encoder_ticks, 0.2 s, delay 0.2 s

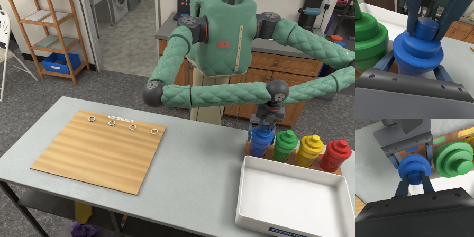R joints 82 31 -78 107 -95 99 102, 721 -20 194, 0 0 -100, 45 89 0, 31. L joints 85 37 -110 127 -3 -64 -81, 719 -19 116, 85 -39 -34, -42 -91 0, 92. Torso joints 740. Base. Camera 1441 -554 987, -73 14 -67, 18 98 1
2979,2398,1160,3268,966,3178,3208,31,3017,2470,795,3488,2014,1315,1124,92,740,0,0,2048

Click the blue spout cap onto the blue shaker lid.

2979,2398,1160,3269,967,3178,3209,45,3018,2470,796,3490,2016,1314,1123,92,739,0,0,2048
